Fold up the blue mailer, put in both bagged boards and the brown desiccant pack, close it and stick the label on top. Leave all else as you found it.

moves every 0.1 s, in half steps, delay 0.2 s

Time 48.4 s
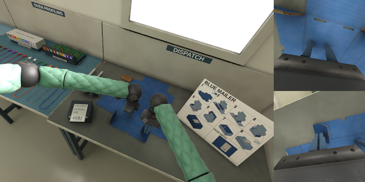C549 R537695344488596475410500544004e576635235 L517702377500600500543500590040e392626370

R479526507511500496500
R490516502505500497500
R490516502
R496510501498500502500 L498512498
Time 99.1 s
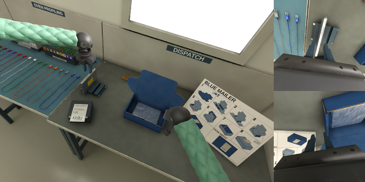C549 R574677357519586546407500538028e591626207 L444667429500600499593500463028e330582381

hold
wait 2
L503496495
hold
hold
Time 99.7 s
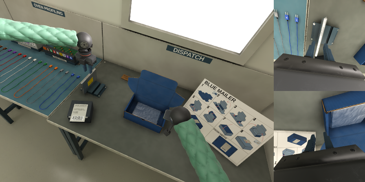C549 R574677357519587546407500538028e591626207 L445667429500600499593500463028e330582381

hold
L501518496
L503538495502500500497
L503548495
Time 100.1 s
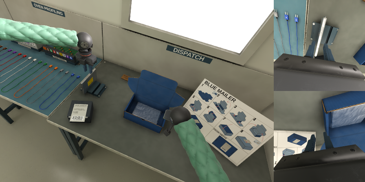C549 R574677357519586546407500538028e591626207 L445670429500600499593500463028e331583381

L501542496
L499532496500500500497
L500518498500500500497e524510505
L499506496500500500497
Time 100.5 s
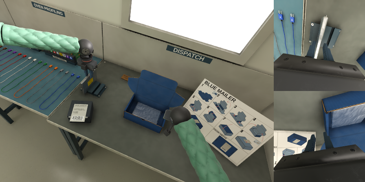C549 R574677357519587546407500538028e591626207 L445679429500600500593500463022e333587381

hold
hold
L500494498500500500497
hold
